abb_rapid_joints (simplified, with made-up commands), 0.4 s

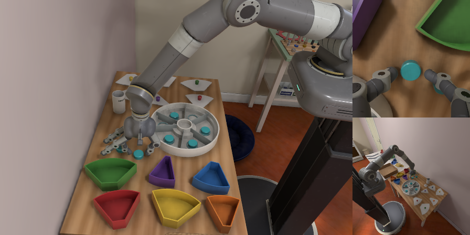R joints -24 69 -15 82 20 35 -25, 659 141 34, 4 1 -100, 98 18 4, 48, tips 0 -37 176, 30 125 156, 0 34 178, -30 125 157. Torso joints 917. Camera 493 829 812, 4 -76 -65, -99 -13 9
MoveAbsJ [-23.9,69.3,-15.1,82.1,19.5,34.7,-25.2], v10, fine, tool0;
g_MoveTo 48.1;
Set_thumb [0.0,-37.0,175.7];
Set_index [30.3,125.2,156.3];
Set_middle [0.0,34.5,178.4];
Set_ring [-30.3,124.7,156.9];
Set_torso [917.4];

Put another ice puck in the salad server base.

MoveAbsJ [-23.7,70.2,-14.9,81.5,19.8,34.1,-25.1], v20, fine, tool0;
g_MoveTo 31.6;
Set_thumb [0.0,-29.0,175.7];
Set_index [30.3,126.1,155.8];
Set_middle [0.0,24.4,178.4];
Set_ring [-30.3,124.9,157.3];
